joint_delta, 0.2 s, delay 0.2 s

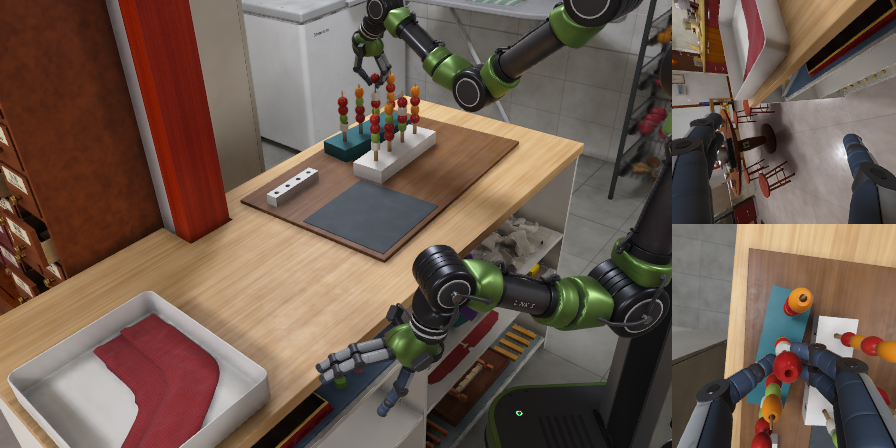R joints 48 40 80 4 -84 158, 508 -712 192, -14 -12 -98, -88 47 7, 12, tips 0 -14 143, 12 15 146, -12 14 145. L joints 15 5 113 0 -104 0, 593 352 102, 78 20 -60, -58 -15 -80, 126, tips 0 75 145, 12 -74 147, -12 -74 147. Torso joints 636. Base. Camera 581 1011 861, 3 -83 -56, -100 0 -6

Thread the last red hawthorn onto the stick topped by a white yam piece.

R501485489501526498489t500505499i500494499m500495499 L500499501500500500500 B500500500
